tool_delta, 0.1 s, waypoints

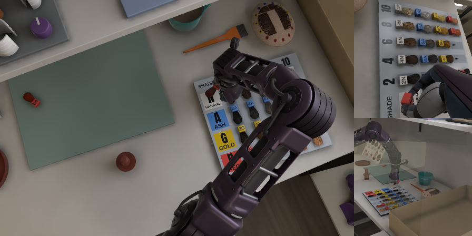R 120 1056 347, -46 85 25, 75 53 -40, 8, tips 13 24 104, 13 51 105, 5 37 53, -9 36 47, -18 35 43. Base. Camera 1130, 0 97 23, 100 0 0

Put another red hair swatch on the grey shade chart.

R496515490492494492492t501512496i502489496m500500500r500500500l500500500 B500500500
